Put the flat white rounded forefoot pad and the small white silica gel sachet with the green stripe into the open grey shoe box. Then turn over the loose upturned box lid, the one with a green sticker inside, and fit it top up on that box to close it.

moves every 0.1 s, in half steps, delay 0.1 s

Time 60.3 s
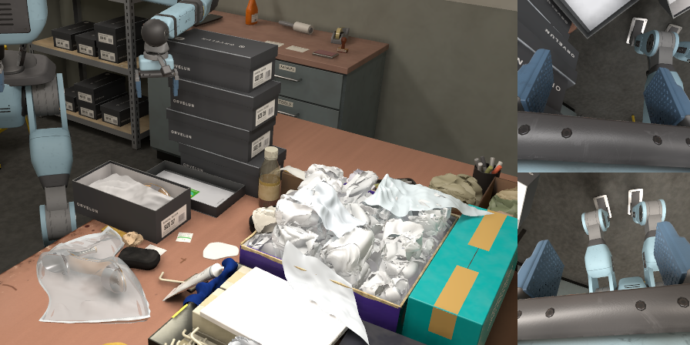C528 R329650628500600500403500476094e231622618 L433669684500600500403500476094e459618781

hold
L494488503497500500500
L483468508492498497500
L470444515485498495500
L458422520479496492500
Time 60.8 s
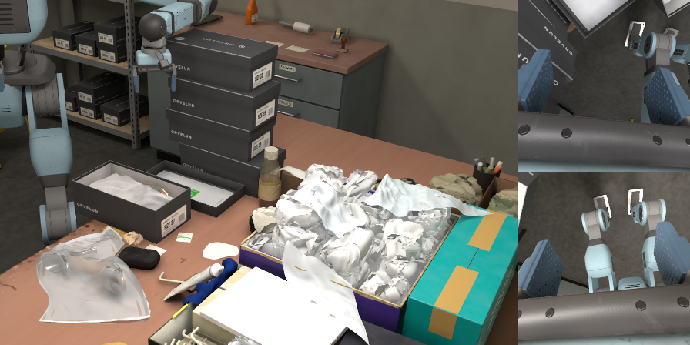C528 R329650628500600500403500476094e231622618 L431664686501600495403500475094e458620783

L457436521473494489500
L461474517468494489500
L471518508465494489500
L480550499465494489500
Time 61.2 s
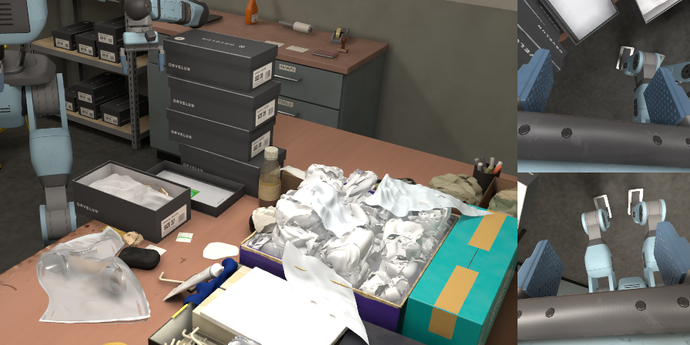C528 R329650628500600500403500476094e231622618 L422654689510596474404502471094e450634792

L481564485465494489500
L477564467465494489500
L470558445464494488500
L467552427464494488500
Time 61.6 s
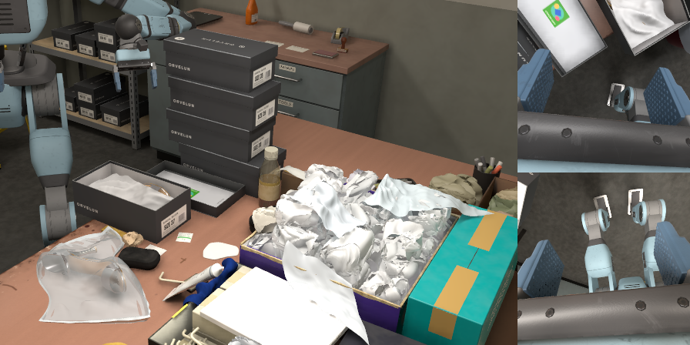C528 R329650628500600500403500476094e231622618 L417668684519585450406501466094e438648801

L467542427469494491500
L475530441475496494500
L483518464485498495500
L492508486
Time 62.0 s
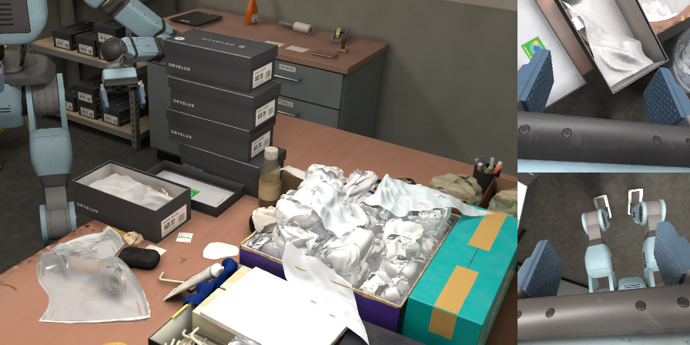C528 R329650628500600500403500476094e231622618 L411676671527571435407500462094e430663795

hold
hold
hold
Le467528503
L500500500e435556504
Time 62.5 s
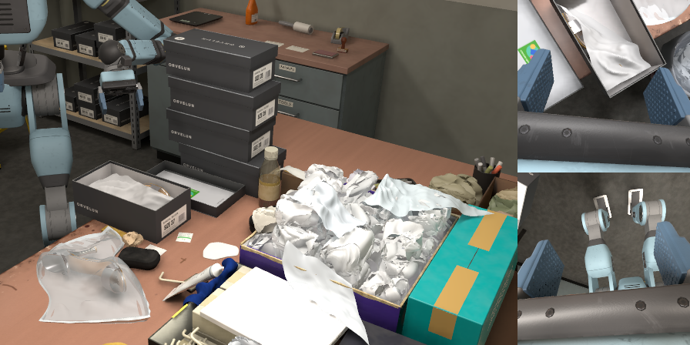C528 R329650628500600500403500476094e231622618 L411676670527570434407500462094e428665793

Le422562502
Le421558498
Le420556493
Le417554488
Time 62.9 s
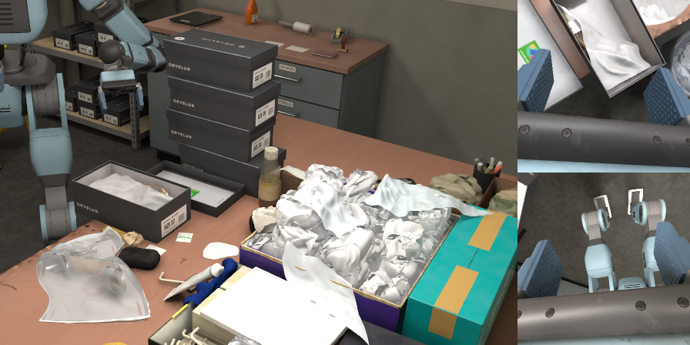C528 R329650628500600500403500476094e231622618 L411676670527570434407500462094e413677794

Le416550483
Le414546479
Le413542475
Le413538472
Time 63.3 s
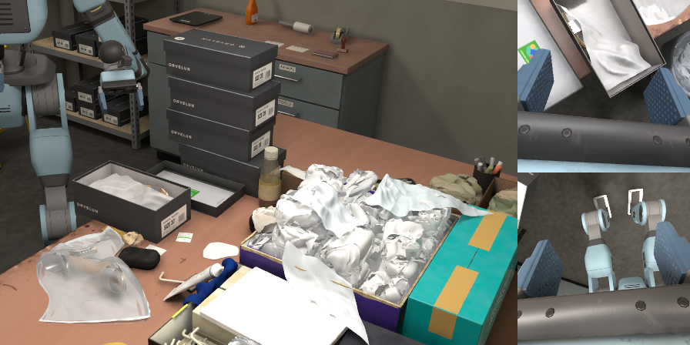C528 R329650628500600500403500476094e231622618 L411676670527570434407500462094e395688790

L499500499e412534468
Le413530463
Le413526461
Le414522458
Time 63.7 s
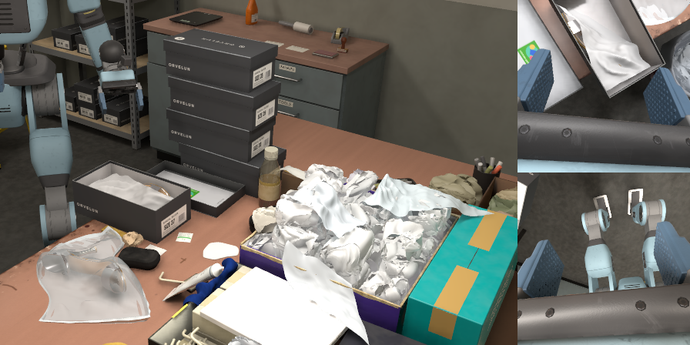C528 R329650628500600500403500476094e231622618 L411676670527570434407500462094e375695783

Le435514466
hold
L500500500499500501500
hold
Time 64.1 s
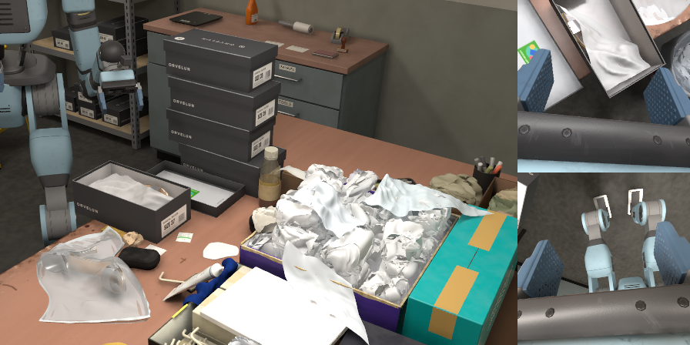C528 R329650628500600500403500476094e231622618 L410676670527570434407500462094e362698776

L500500500500500500500
L500500500
L507502496500498497500
L522508485499492496500
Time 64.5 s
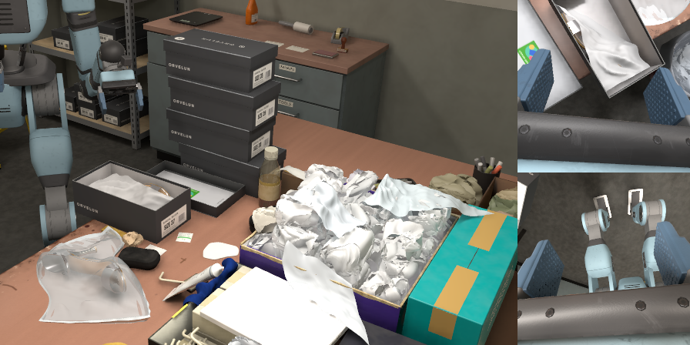C528 R329650628500600500403500476094e231622618 L411676670527570434407500462094e363698777

L542518469499484493500
L565528452499476487500
L580532442501470483500
L585534439502468484500
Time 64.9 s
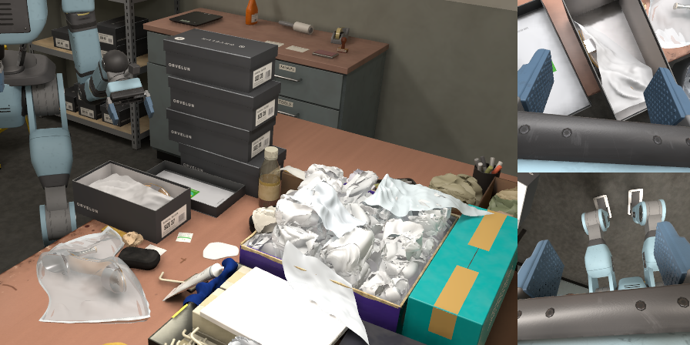C528 R329650628500600500403500476094e231622618 L422681662541567438414506449094e363700769

L585532436502466487500
L583530433506466492500
L579528429509468497500
L576524426511468503500
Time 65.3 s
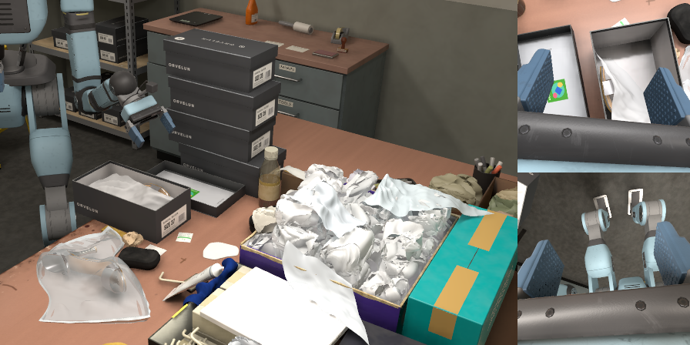C528 R329650628500600500403500476094e231622618 L440688647560565453430515430094e365701749

L572522424512470510500
L566520424514470517500
L563518424515472522500
L563518421512474524500
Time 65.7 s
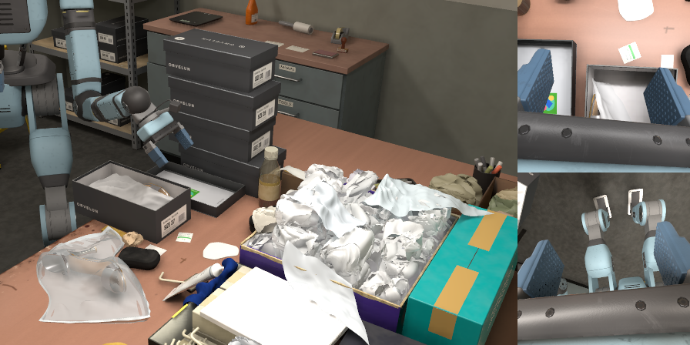C528 R329650628500600500403500476094e231622618 L455693630562574474445516418094e372696723

L565522420509476527500
L565526420506478530500
L563528421502482534500
L562528423496484534500
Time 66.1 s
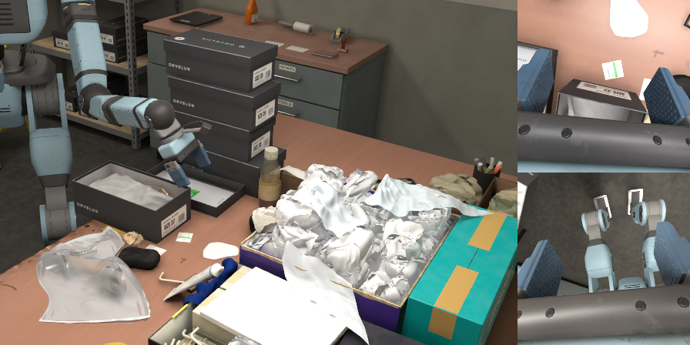C528 R329650628500600500403500476094e231622618 L469699613548587489457512410094e384681697

L553524434495486530500
L537518452495490524500
L522510471497494514500
L510502488497498506500
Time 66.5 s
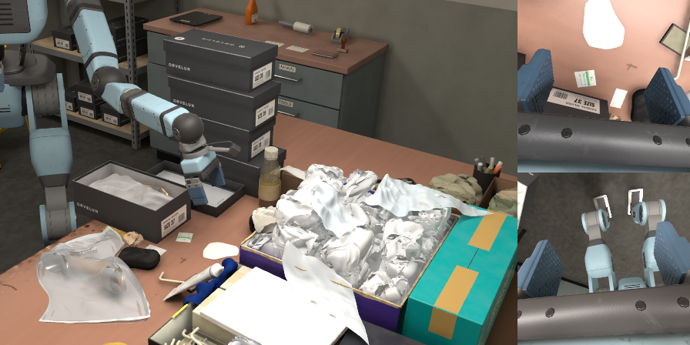C528 R329650628500600500403500476094e231622618 L479704600530595490464502407094e399661681

hold
hold
hold
L511488495
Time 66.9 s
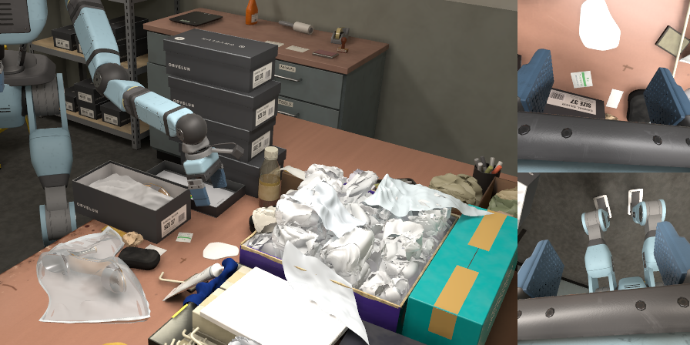C528 R329650628500600500403500476094e231622618 L480704599529595489465500406094e401658680

L523476489
L517480492
hold
L500502500
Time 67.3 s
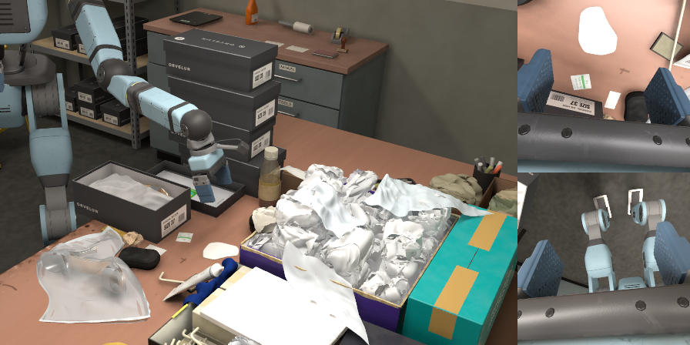C528 R329650628500600500403500476094e231622618 L483700597529595489465500406094e404654678

hold
hold
R500506500e500508500 L500506500e500508500
R500518500e500520500 L499518501e500520500
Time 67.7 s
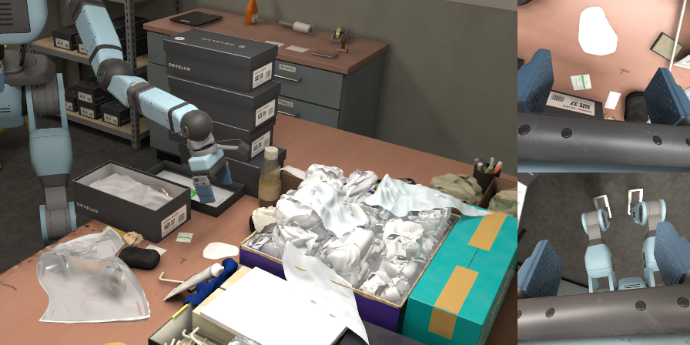C528 R329650628500600500403500476094e231622618 L483701597529595489465500406094e404654678

R500532500e500532500 L500532500e500532500
R500542500e500540500 L500544500e500538500
R500552500e499544501 L500552500e503538500
R500544500e500538500 L500544500e501536499
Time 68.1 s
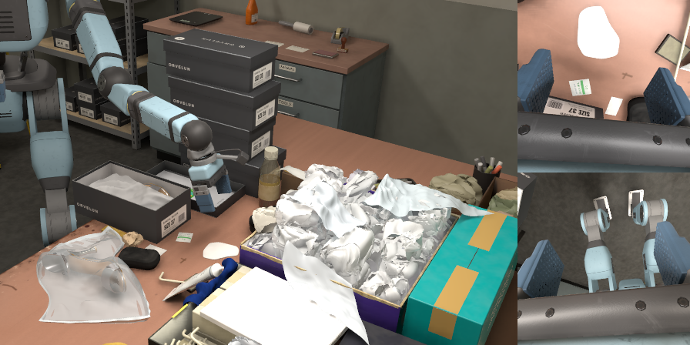C528 R329658628500600500403500476094e231628618 L483709597529595489465500406094e404660678

R500538500e500536500 L500536500e500538500
R500536500e500538500 L499536499e500538500
R500540500e500540500 L500540500e500538500
R500538500e500538500 L500538500e500538500
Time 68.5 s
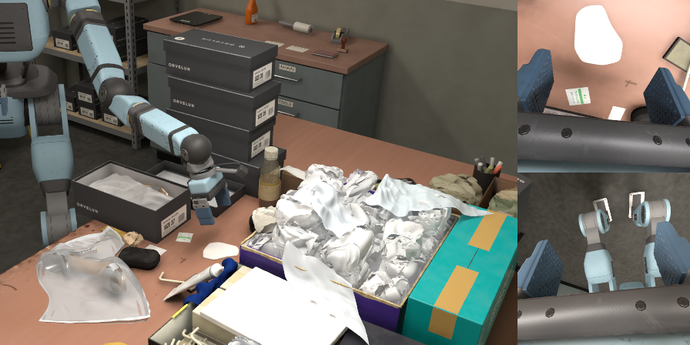C528 R329667628500600500403500476094e231637618 L483718597529595489465500406094e405668678

R500534500e500536500 L500534500e500538500
R500534500e500536500 L500536500e500538500
R500538500e500538500 L500538500e500538500
R500540500e500538500 L500540500e500538500
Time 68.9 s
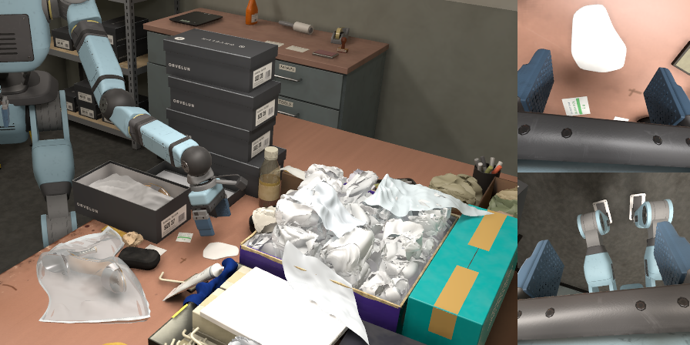C528 R329675628500600500403500476094e231645618 L483726597529595489465500406094e405677678

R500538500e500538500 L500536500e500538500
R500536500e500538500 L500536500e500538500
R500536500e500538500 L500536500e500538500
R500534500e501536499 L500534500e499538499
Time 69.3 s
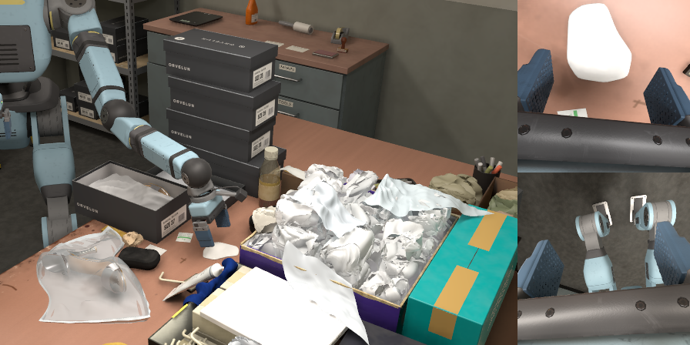C528 R329684628500600500403500476094e231654618 L483734597529595489465500406094e405685679

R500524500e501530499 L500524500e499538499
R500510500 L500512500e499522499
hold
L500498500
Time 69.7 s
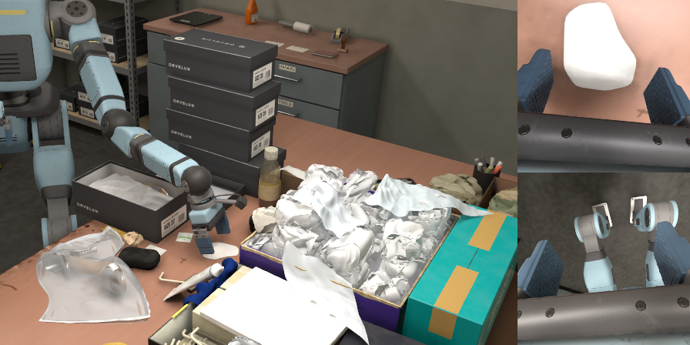C528 R329688628500600500403500476094e231660618 L483739597529595489465500406094e404692678

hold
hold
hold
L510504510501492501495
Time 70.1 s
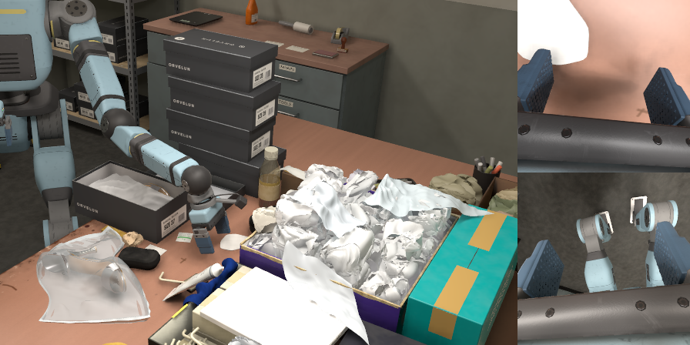C528 R329688628500600500403500476094e231660618 L483739597529595489465500406094e404692678

L522508520500484503500
L534512531500476503500
L541512538501470504500
L544512538500468506500
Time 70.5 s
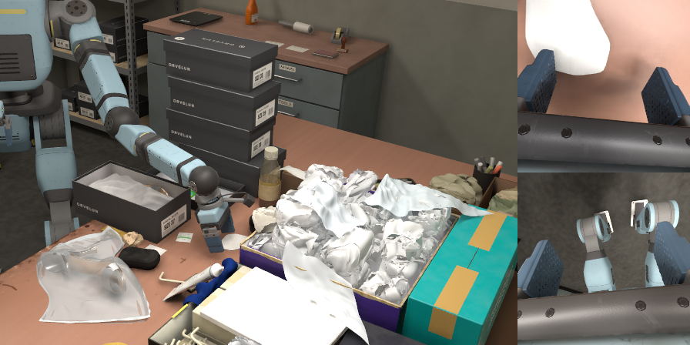C528 R329688628500600500403500476094e231660618 L489741603529596494478500402089e407691679

L540514537500470503500
L525516523500480503500
L510516510
L501514501
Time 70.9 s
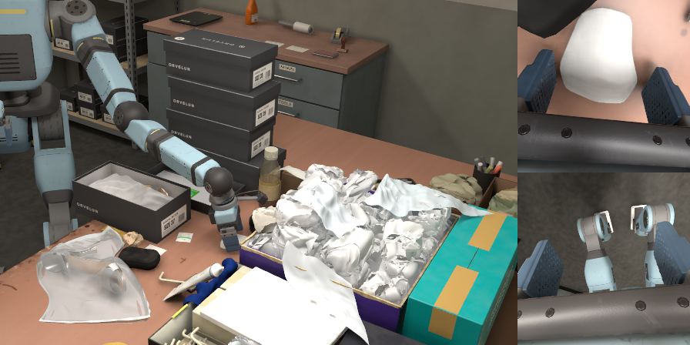C528 R329688628500600500403500476094e231660618 L496744609526596499496500400089e414687681

L500514500
hold
hold
L500512500500500500500
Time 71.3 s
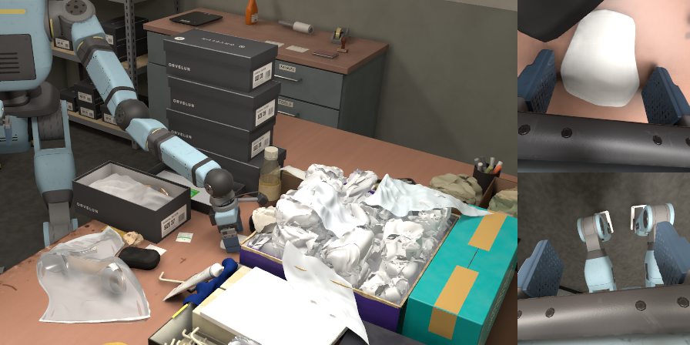C528 R329688628500600500403500476094e231660618 L496745609526596499496500400089e415685681

L500512500500500500482
hold
hold
hold
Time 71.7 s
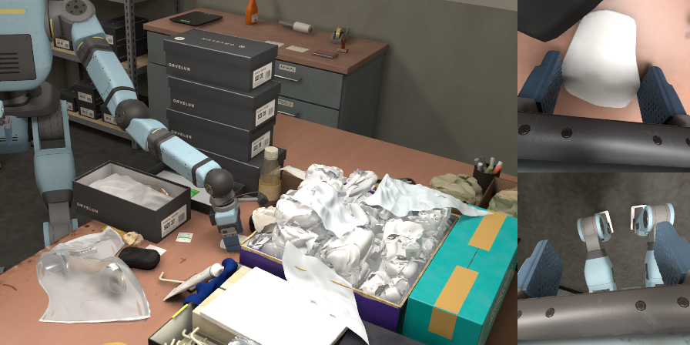C528 R329688628500600500403500476094e231660618 L496744609526597499497500400077e415685681

hold
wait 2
L501514501499500499505
hold
hold
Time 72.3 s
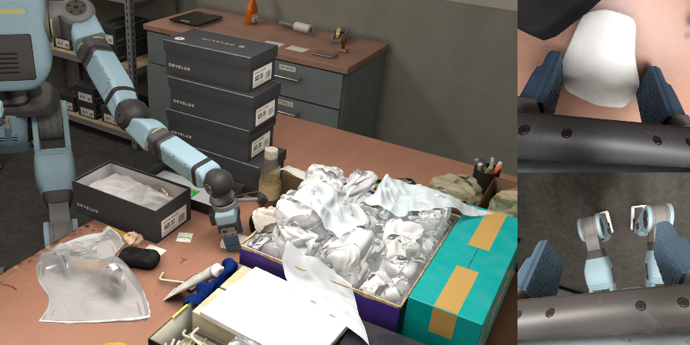C528 R329688628500600500403500476094e231660618 L496744609527596500497501400076e415685680

hold
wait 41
L494498497
L486478494
L479446492499498501500
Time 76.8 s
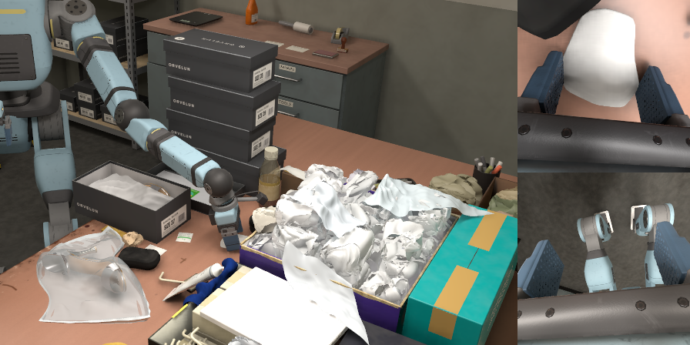C528 R329688628500600500403500476094e231660618 L495744609527596500497500400071e414686680

L475412491497494503500
L473402498496484507500
L473412506495476510500
L461436514495472513500
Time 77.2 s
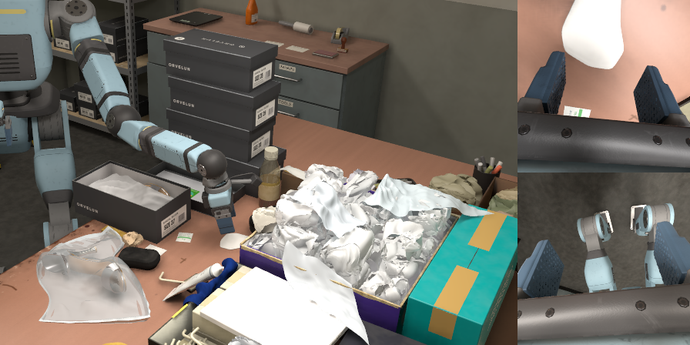C528 R329688628500600500403500476094e231660618 L490728608524597499503498400071e408689678

L446458521495468513500
L434476526494466514500
L431484526493466513500
L430490528495466513500
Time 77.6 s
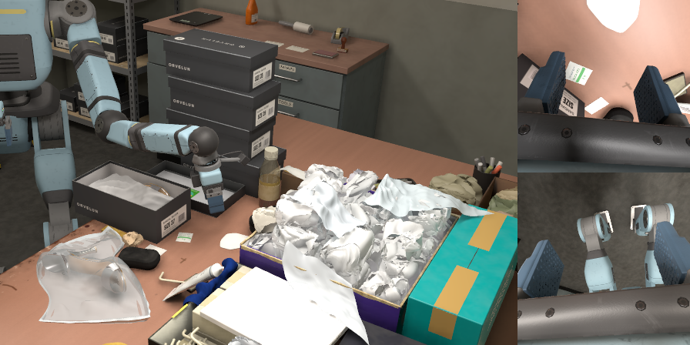C528 R329688628500600500403500476094e231660618 L479717612515599498526494404071e399694677

L430490528495466513500
L428490526494466514500
L430488525494466514500
L430488525494466514500
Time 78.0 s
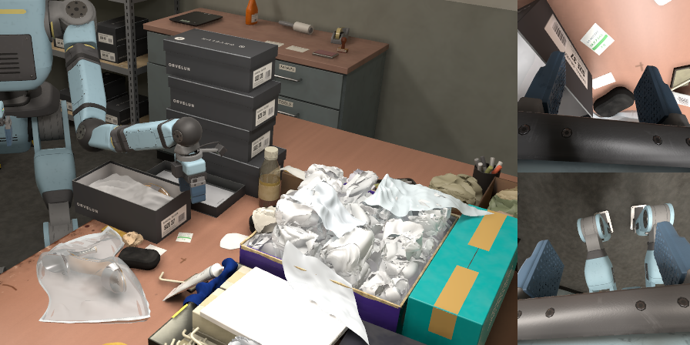C528 R329688628500600500403500476094e231660618 L464714618507600496550493414071e384701676

L430488525494466514500
L430488528494466514500
L430488528494466514500
L430490525494466514500
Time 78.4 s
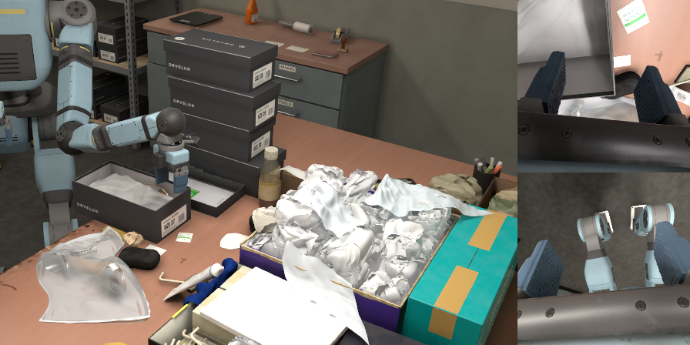C528 R329688628500600500403500476094e231660618 L448711624498600491571495430071e369703675

L433496522495468513500e424494492
L450524517497478508500e438500501
L470554509498486507500
L489572505
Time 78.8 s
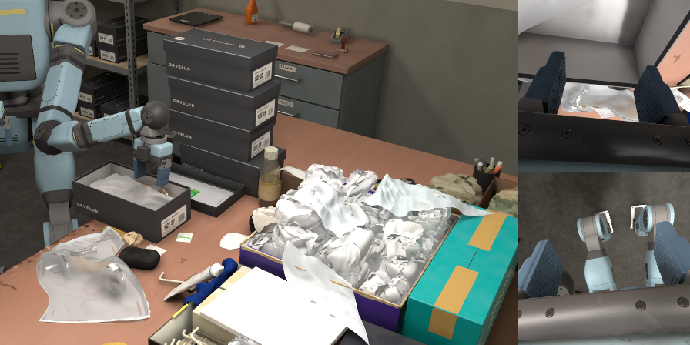C528 R329688628500600500403500476094e231660618 L435712629493599485585498448071e354703675

L496574501
L500572500
L500566500
L500552500
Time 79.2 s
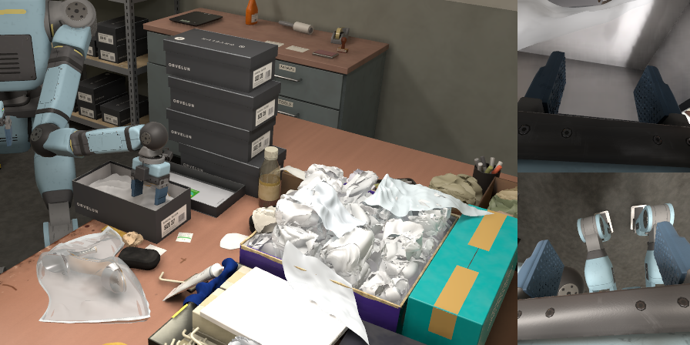C528 R329688628500600500403500476094e231660618 L433728629491598485587500450071e350707679

L500534500
L500516500
hold
hold
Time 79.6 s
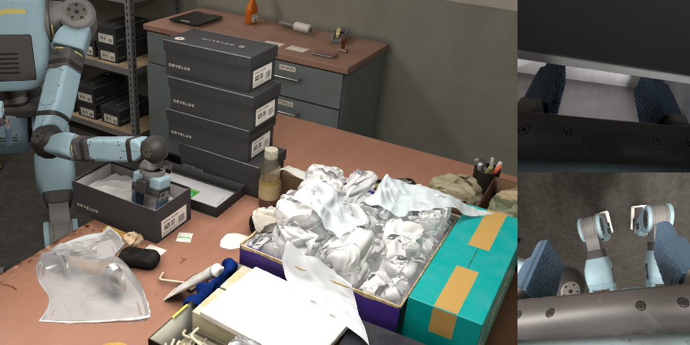C528 R329688628500600500403500476094e231660618 L433736629491598485587500450071e350709681

L500482500
L500462500
L500434500
L501414499500502500518
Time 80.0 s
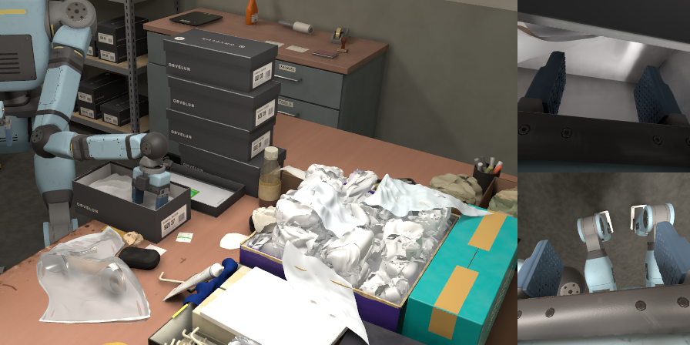C528 R329688628500600500403500476094e231660618 L433732629491598485587500450071e350708680

L517414495502508496500
L534432490503516494500
L551464485506524492500
L563492479506530489500
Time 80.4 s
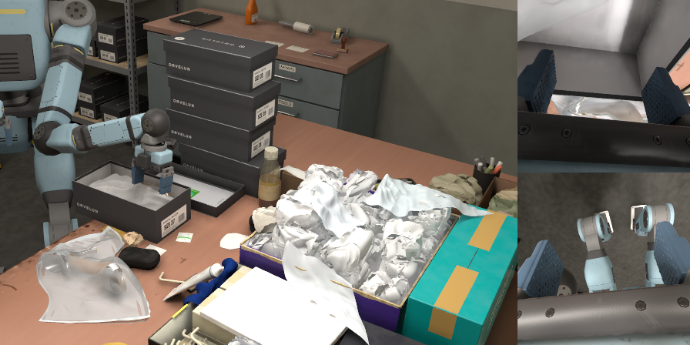C528 R329688628500600500403500476094e231660618 L437715628493599486583498445089e356704675

L569506479506532489500
L569506479506534489500
L567504478506534489500
L567504478505532487500
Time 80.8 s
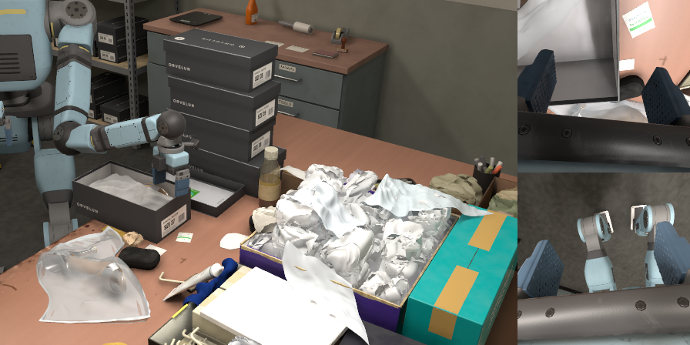C528 R329688628500600500403500476094e231660618 L451714624498600493567496426089e371703675

L569506479505532487500
L570506478505534487500
L569504477505534487500
L567504478505534487500
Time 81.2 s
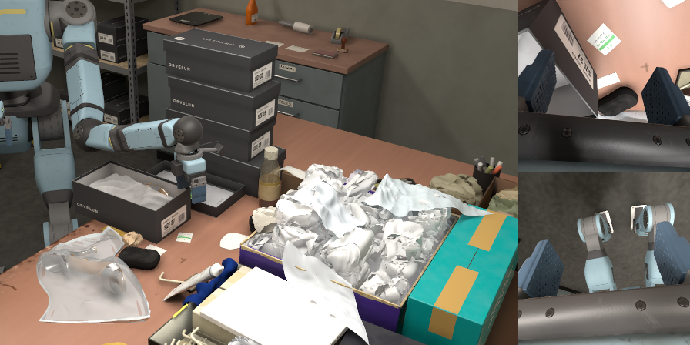C528 R329688628500600500403500476094e231660618 L466715619506600497546494411089e386700676

L569504477505532487500
L569506477505532487500
L567510478506534489500
L561520478506534489500
